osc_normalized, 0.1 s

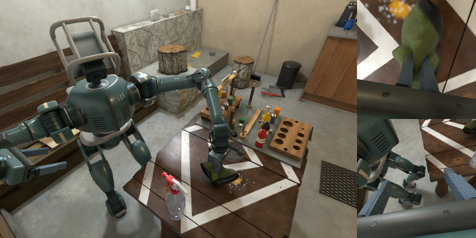R 325 -257 340, -25 79 -57, 95 30 0, 92. L 559 269 83, 9 2 -100, 18 -98 0, 12. Base. Camera 864 -181 784, -62 47 -63, 62 78 -3

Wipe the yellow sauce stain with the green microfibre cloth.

[0.000, 0.000, 0.000, 0.000, 0.000, 0.000, -0.68, 0.099, 0.081, -0.025, 0.006, -0.016, 0.000, 0.89, 0.000, 0.000, 0.000]
